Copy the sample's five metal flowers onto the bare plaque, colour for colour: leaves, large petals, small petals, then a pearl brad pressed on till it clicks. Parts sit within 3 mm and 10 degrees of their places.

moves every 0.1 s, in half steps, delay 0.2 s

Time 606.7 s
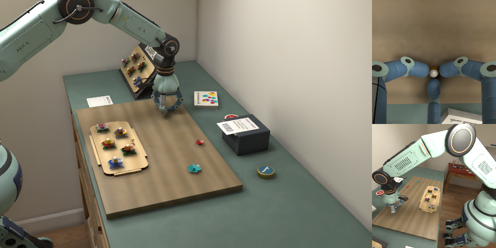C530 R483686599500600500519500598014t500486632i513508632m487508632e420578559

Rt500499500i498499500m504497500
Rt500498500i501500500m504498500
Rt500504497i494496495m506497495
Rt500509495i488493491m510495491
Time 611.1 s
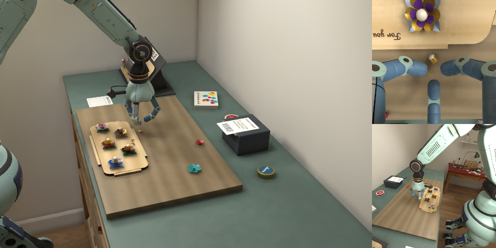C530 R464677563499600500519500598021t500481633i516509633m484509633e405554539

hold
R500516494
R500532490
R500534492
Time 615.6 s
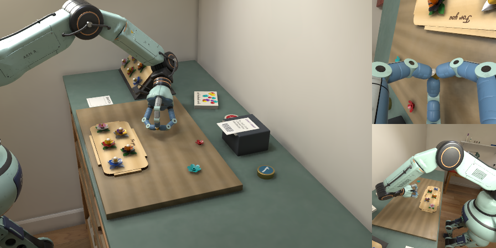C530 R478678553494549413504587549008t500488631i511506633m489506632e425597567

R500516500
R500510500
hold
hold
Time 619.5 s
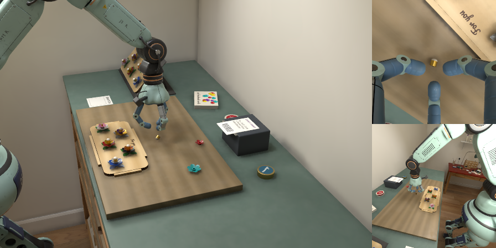C530 R476676551503600491445509583026t500479633i518511633m482511632e411557537

R502504500
hold
hold
hold
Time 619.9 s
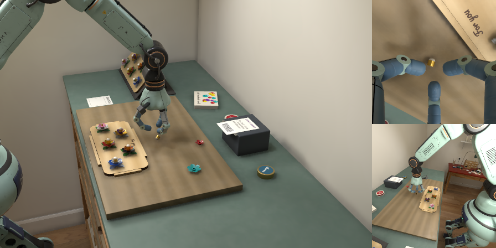C530 R477678551500600500440500580026t500479633i518511633m482511632e412558535

R500500500500510500500
R500502500500518500500
R500504502500526500500
R502504502500534500500
R502504502500536500500
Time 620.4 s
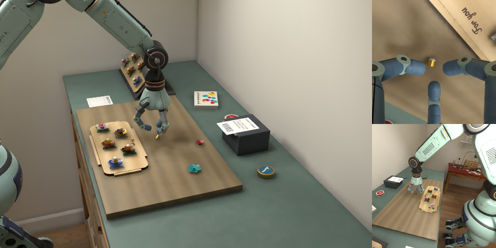C530 R477678551500600500448500585026t500479633i518511633m482511632e412558535

R502504502500536500500
R502504502500536500500
R502504502500538500500
R502504502500538500500
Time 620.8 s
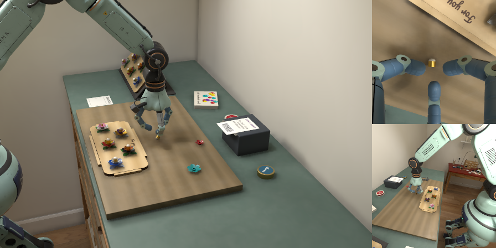C530 R477679552500600500473500596026t500479633i518511633m482511632e413559535

R504504500500536500500
R504504500500536500500
R502504502500536500500
R502504502500536500500
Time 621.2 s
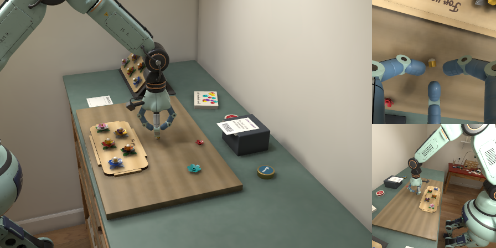C530 R478680552500600500501500600026t500479633i518511633m482511632e413560536

R502502502500538500500
R502502502500538500500
R502504502500536500500
R502504502500536500500
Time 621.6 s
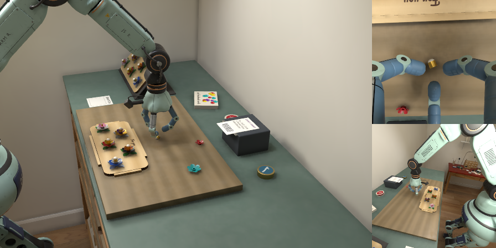C530 R478680553500600500529500596026t500479633i518511633m482511632e414560536

R502504502500536500500
R502504502500536500500
R502504502500534500500
R502508502502526500500
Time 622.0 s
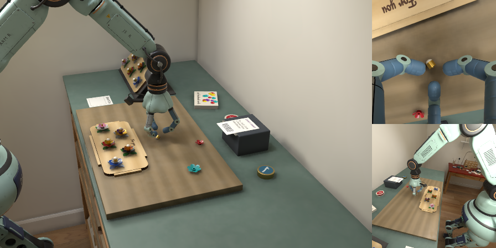C530 R479681553500600500554500584026t500479633i518511633m482511632e414561536

R502510502502518500500
R504512504500510500500
R508512508
R510508510
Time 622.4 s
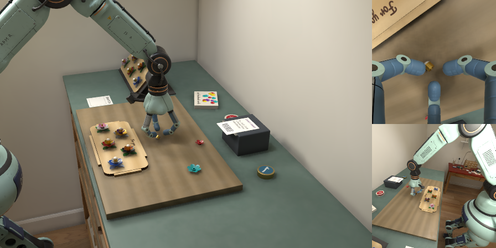C530 R479683554500600500569499573026t500479633i518511633m482511632e416562537

R510502508
R498500498
R486498486
R482496480
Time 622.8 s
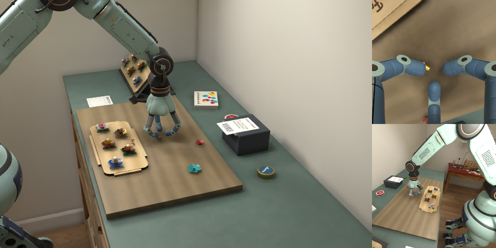C530 R481684555500600500569500572026t500480632i518511633m482511632e417563537

R484496484
R490498492
hold
hold
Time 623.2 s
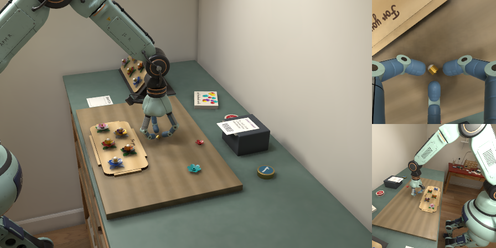C530 R477683552501600500569499572026t500479633i518511633m482511632e415561536

hold
R510502504
R518504510
R518506512
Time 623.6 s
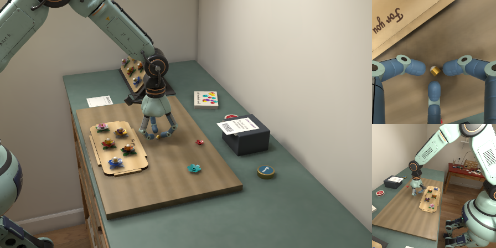C530 R478683552501600500569499572026t500479633i518511633m482511632e415561536

R514504512
R510502510
R508500508
R508502508
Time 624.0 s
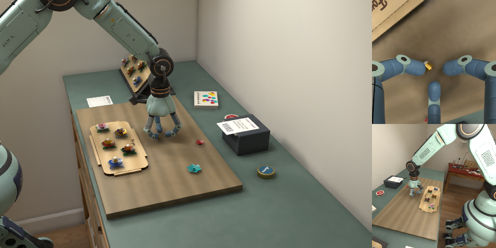C530 R481684554500600500569500572026t500479632i518511633m482511632e417564537

R508502506
R506502504
hold
R502498502
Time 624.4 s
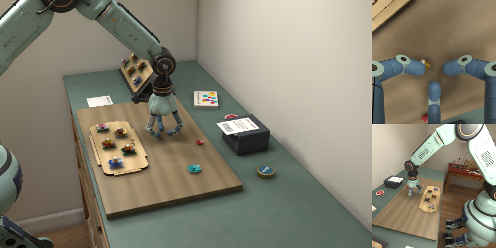C530 R482684556500600500569500572027t500479632i518511633m482511632e418564538

R498494500
R490494492
R482496482
R480498478
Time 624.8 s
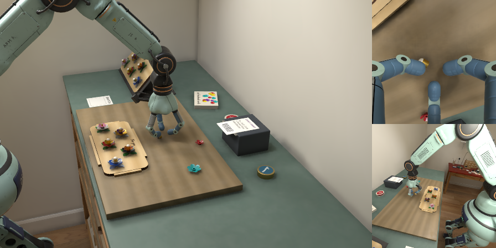C530 R482683555500600500569500572026t500479633i518511633m482511632e417563537

R480500480
R488500488
hold
R498502500
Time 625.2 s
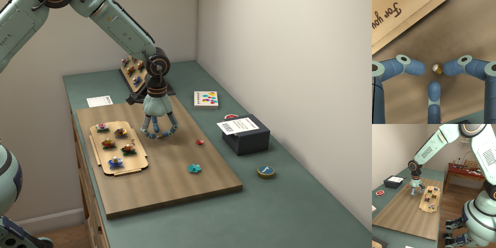C530 R478683551501600500569499572026t500479633i518511633m482511632e415561535

hold
R500502500500502502500
R502506502500510502500
R502514504500516500500
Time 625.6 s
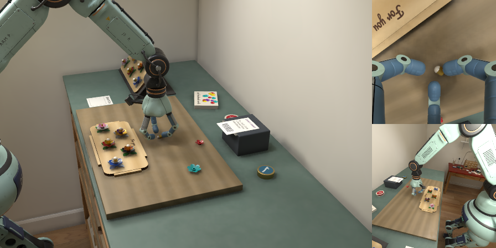C530 R478683551500600500569500572026t500479633i518511633m482511632e415561535

R502516504500512500500
R500514500
R500508500
R500504500
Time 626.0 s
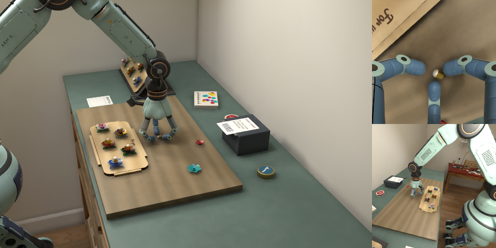C530 R478686552500600500575500566026t500479633i518511633m482511632e417563536

hold
Rt500505500i496497500m504497500
hold
Rt500505500i496497500m504497500
Rt500504500i496498500m504498500
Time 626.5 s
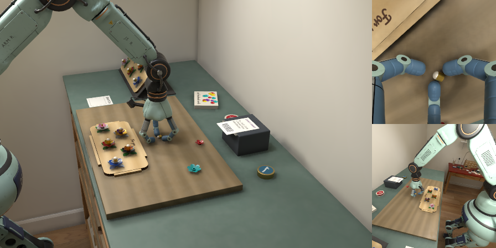C530 R478687552500600500575500566022t500481633i517510633m484510633e417563536

Rt500504500i495498500m504498500
Rt500504500i495498500m504498500
Rt500505500i500500499m501500500
Rt500505499i501500499m500500499
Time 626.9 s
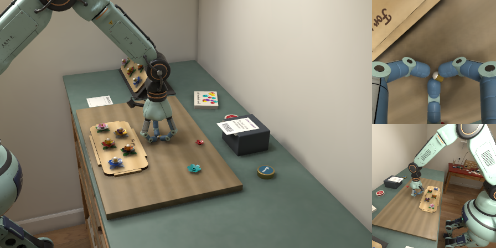C530 R478687552500600500575500566012t500487633i512507633m488507633e417563536

Rt500505499
Rt500505500
Rt500500499i498499499m502499499
Rt500501498i495498497m505498497
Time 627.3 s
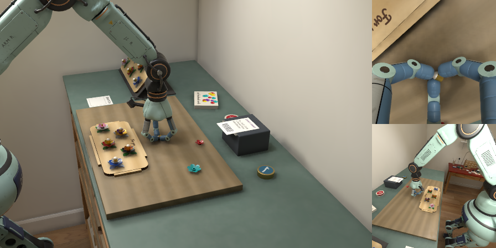C530 R478687552500600500575500566009t500493632i513507633m487507633e417563536

Rt500502497i493496496m507496496
Rt500503497i493496495m507496495
Rt500503498i493497496m507497496
hold
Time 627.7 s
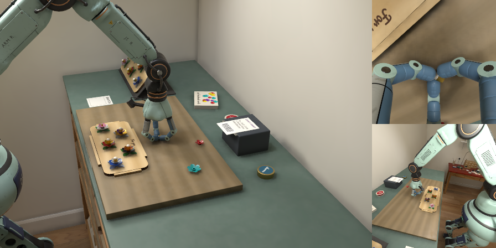C530 R478687552500600500575500566005t500494631i512505632m489505632e417563536

Rt500502499i493498496
hold
hold
R500492500496498500500
R500484500492496504500
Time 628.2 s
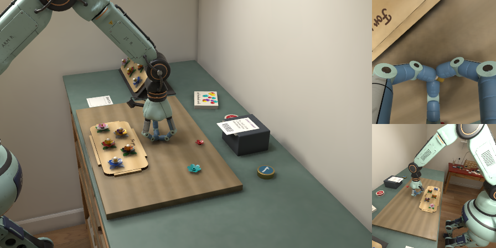C530 R478687552500600500575500566005t500494630i512505631m489505632e417563536

R500484502486490508500i493499496m507498496
R502490502478486512500
R502492502474484515500
R502492504472482515500
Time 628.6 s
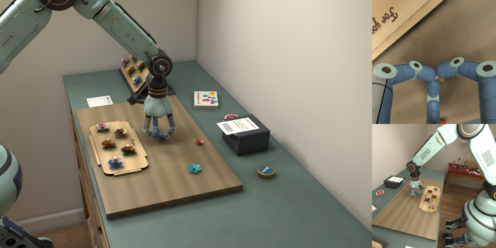C530 R478684552495599490570511571005t500494630i512505631m489505632e417564539

R500494502472480515500
R500492504472480515500
R502492504472482515500
R502494502470482517500
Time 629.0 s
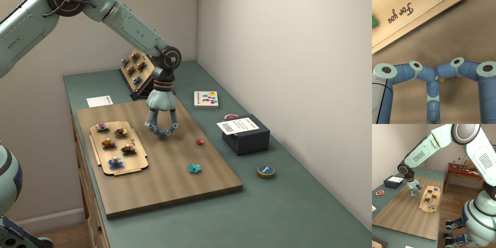C530 R478682552487595471559531575005t500494630i512505631m489505632e421571545

R500496502470482517500
R500498502472482515500
R500500504472480515500
R500504502472480515500
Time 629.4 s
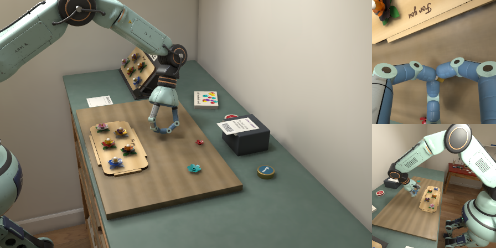C530 R478680552482584449543553573005t500494630i512506631m489505632e424580553

R500506502470480515500
R500506502472482515500m508499495
R498508502472482515500
R500508502472482513500
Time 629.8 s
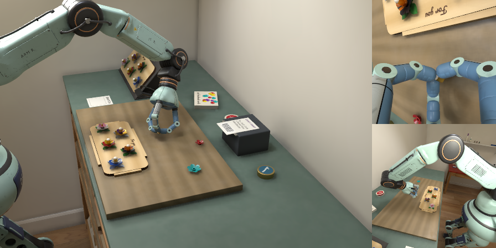C530 R478680552482569430525572564005t500494630i512506631m489505632e426591560

R500508502476484511500
R500506500482488510500
R500510500490492506500
R498514500t500501500
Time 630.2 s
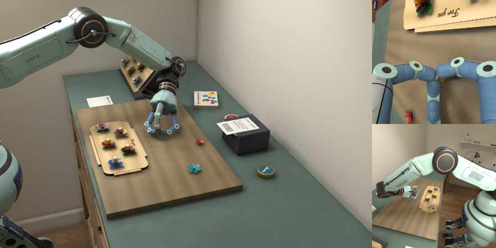C530 R478681552485553416510585552005t500494630i512506632m489505632e427599565

hold
R500504498
R500504498
hold
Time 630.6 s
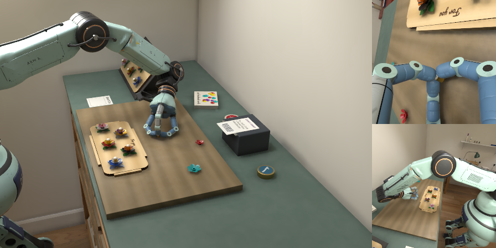C530 R478683552486550415508587549005t500494631i512505631m489505632e427601565

Ri495499497m506499496
Rt500501500i498500499m502500499
R500502498t500499500i501501500m499501500
Rt500497500i503502500m497502500
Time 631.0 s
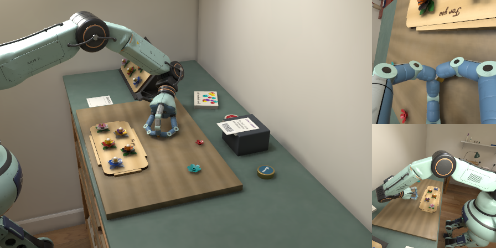C530 R478683552486550415508586550005t500494631i512505632m489505632e427601565

Rt500494500i505503500m495503500
Rt500488501i507506501m493506501
Rt500490501i508507502m492507502
Rt500494501i508508502m492508502
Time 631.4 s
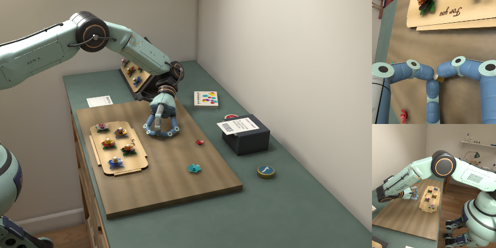C530 R478683551486550415508587549016t500485632i516507631m485506631e427601565

Ri507508502m493508502
R500502502i506508503m494508503
R500490502
R500476502i505507503m495507503
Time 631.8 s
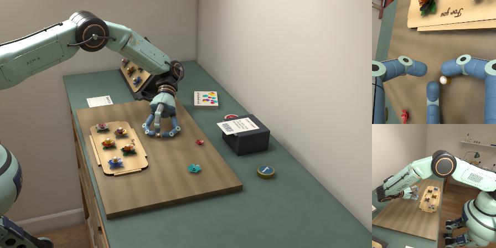C530 R478682551486550415508586550025t500481632i519509631m481509631e427600565

R500474502506500498500i501503501m498503502
R500480502514500496500i495496500m504496500
R500486502524502497500i494494499m506495499
R500490502530502495500i495495499m505495499
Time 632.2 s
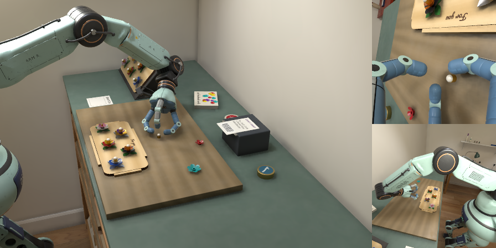C530 R478678552487556418509583556030t500481633i521513634m479513634e426594564

R500492502534502495500i497497499
R500492504536502495500
R502492504536502493500
R502492504534500493500
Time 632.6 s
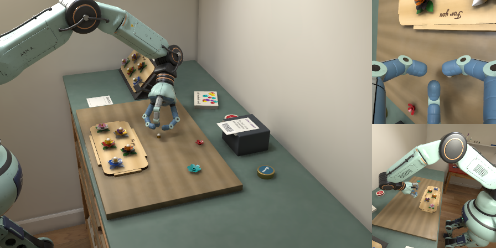C530 R478677553488573433513568572023t500481633i517510633m483510633e423582558

R502494502534500493500
R500496500536502495500t500499500m501500499
R500498500536502495500t500501499i496498498m504498498
R500500500534502495500t500499500i499500500m501500500
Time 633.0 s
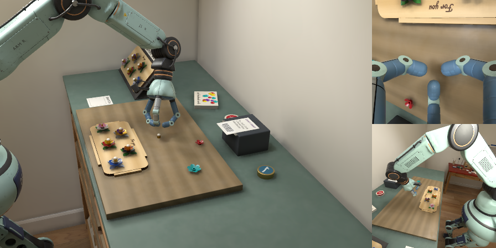C530 R479676554492589454516546587023t500481632i517509633m483510633e419571550

R500502498534502495500t500501500
R500504498536500495500
R500504498536500493500
R500504498532502493500
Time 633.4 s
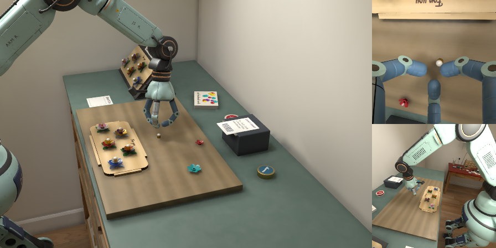C530 R479677555496598479518521596020t500482632i515509632m484509633e415564542

R500504498526502495500
R500504498520500496500
hold
hold
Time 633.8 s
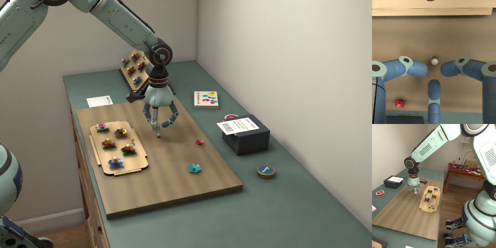C530 R479678555500600499519501598020t500482632i516509632m484509633e413560537

hold
R500520500
R502538502
R502540502
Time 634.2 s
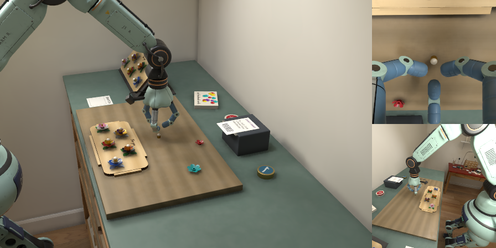C530 R479679555500600500519500598020t500482632i516509632m484509633e414560537

R502530500
R500516500
hold
hold
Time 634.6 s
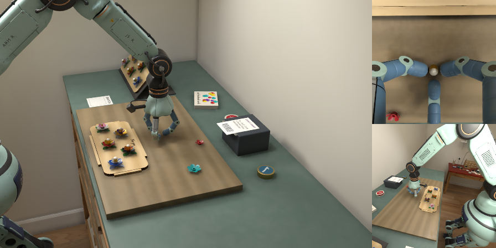C530 R479686555500600500519500598020t500482632i516509632m484509633e417564538

Rt500504500i496497500m504497500
hold
Rt500504500i496497500m505497500
Rt500504501i496498500m505497500
Ri496498500m505497500
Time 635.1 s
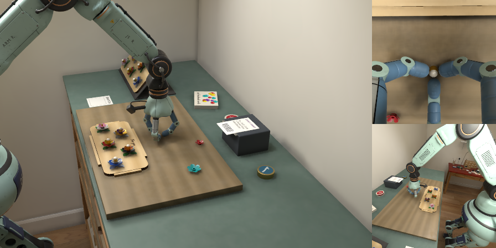C530 R479686555500600500519500598013t500485632i513507633m487507633e417564538

Rt500499500i499500500m505497500
Rt500502498i496498497m504498497
Rt500508494i490494491m510495491
Rt500512491i485491487m514492486
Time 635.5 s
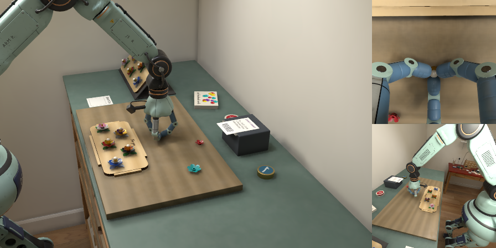C530 R479686555500600500519500598008t500487633i511506633m491505634e417563538

Rt500509494i489493491m510494491
Ri488492491
Rt500509494i488492490
Rt500510493i487492489m511493490
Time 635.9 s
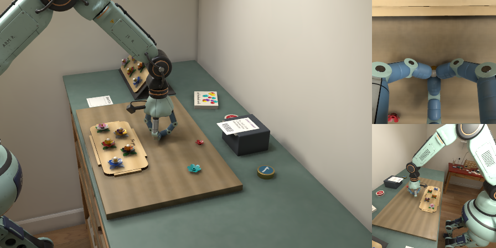C530 R479686555500600500519500598006t500488632i510506632m492505632e417564538

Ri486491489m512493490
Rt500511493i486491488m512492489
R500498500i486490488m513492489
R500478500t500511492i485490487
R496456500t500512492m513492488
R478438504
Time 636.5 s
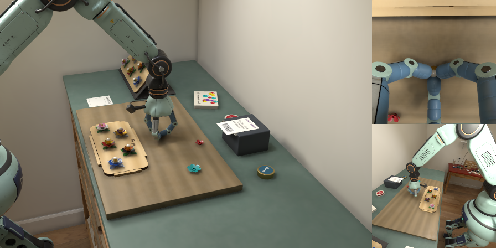C530 R479684555500600500519500598006t500488632i510506632m492505632e416563537

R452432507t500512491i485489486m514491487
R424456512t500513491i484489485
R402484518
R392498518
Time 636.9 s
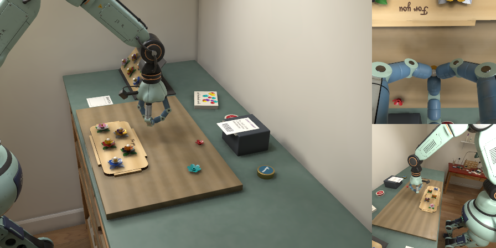C530 R469672557501600500519500598006t500488632i510506632m492505632e405553536

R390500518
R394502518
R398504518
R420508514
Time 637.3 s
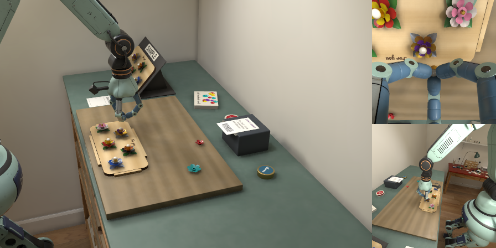C530 R445671561501600500519500598006t500488632i510506632m492505632e391544535

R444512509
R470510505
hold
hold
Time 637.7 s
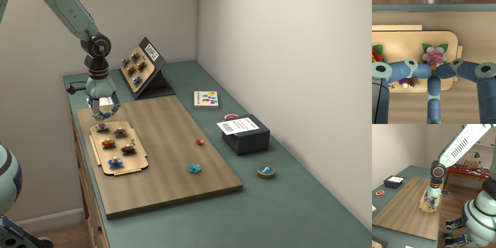C530 R432673563501600500519500598006t500488632i510506632m492505632e385542535

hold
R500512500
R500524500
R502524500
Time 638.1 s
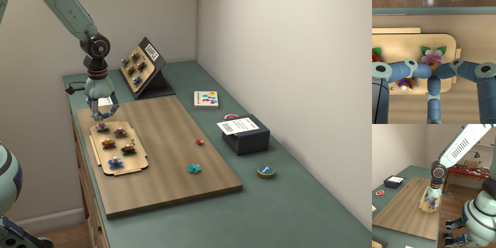C530 R432674563500600500519500598006t500488632i510506632m492505632e386542536

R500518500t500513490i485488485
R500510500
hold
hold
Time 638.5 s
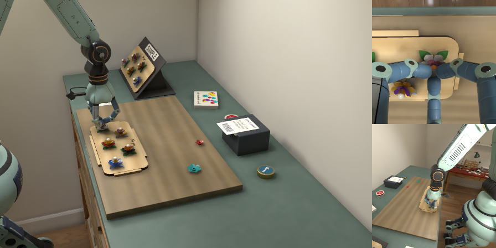C530 R432678563500600500519500598006t500488632i510506632m492505632e389544537

R500504500
R500508500
R500510500
R500512500
R500514500
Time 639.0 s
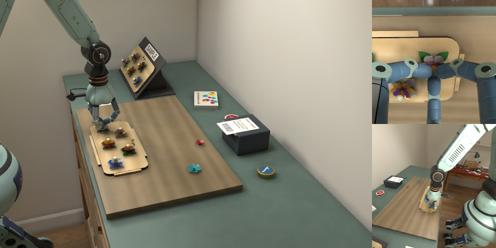C530 R432679563500600500519500598006t500488632i510506632m492505632e390544538

R500514500
Rt500513491i483490486m515491486
hold
R500508500
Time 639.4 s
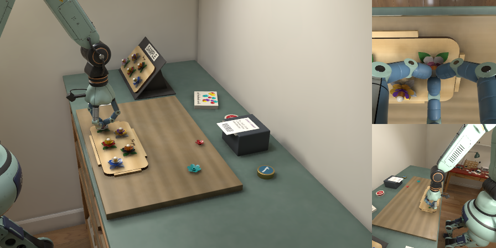C530 R432679563500600500519500598006t500488631i510506632m492505631e390544538

R500504500
R500500500
R500496500
R500494500
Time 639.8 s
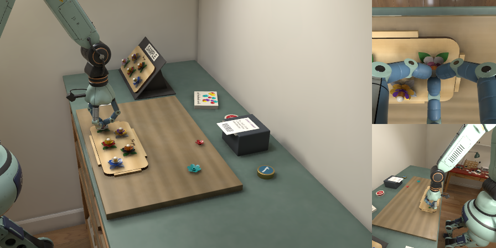C530 R432679563500600500519500598006t500488632i510506632m492505631e390544538

R500492500
hold
hold
R500498500
